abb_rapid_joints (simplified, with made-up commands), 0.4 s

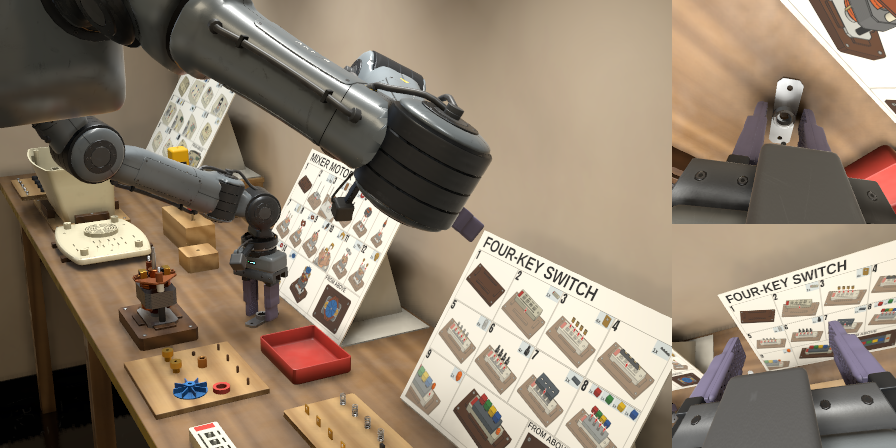R joints 28 62 -46 132 -55 -71 136, 471 -281 354, 74 -16 -65, -28 -95 -9, 94. L joints 27 5 -5 42 -17 -68 34, 543 254 19, 0 0 -100, 27 -96 0, 37. Torso joints 632. Base. Camera -417 -1061 720, 63 72 -31, 75 -66 0
T_ROB_R: MoveAbsJ [28.2,61.7,-46.3,132.3,-54.9,-71.2,135.7], v10, fine, tool0;
T_ROB_R: g_MoveTo 94.0;
T_ROB_L: MoveAbsJ [27.1,4.7,-4.9,41.9,-17.2,-67.7,34.0], v10, fine, tool0;
T_ROB_L: g_MoveTo 37.0;
Set_torso [632.0];
Set_base [0.0,0.0,0.0];

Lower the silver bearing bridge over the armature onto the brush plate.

T_ROB_L: MoveAbsJ [26.9,4.7,-5.0,42.1,-17.2,-67.8,34.0], v10, fine, tool0;
T_ROB_L: g_MoveTo 12.0;
